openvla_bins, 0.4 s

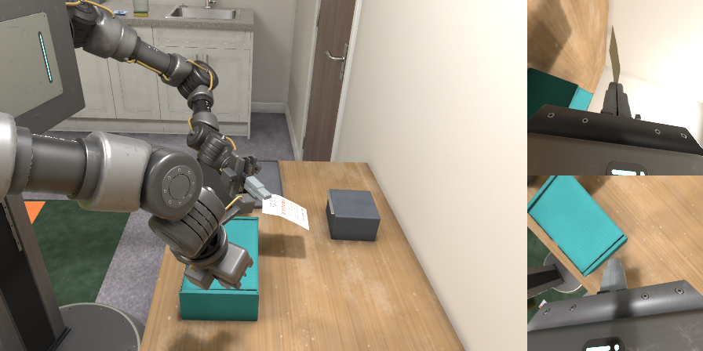R -62 174 658, 16 58 80, 87 29 -39, 0. L 2 47 888, 61 52 -60, 21 -83 -52, 0. Base. Camera 644, 5 -85 -53

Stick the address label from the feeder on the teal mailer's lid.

128 128 128 128 128 128 0 68 146 85 128 124 134 1 128 128 128
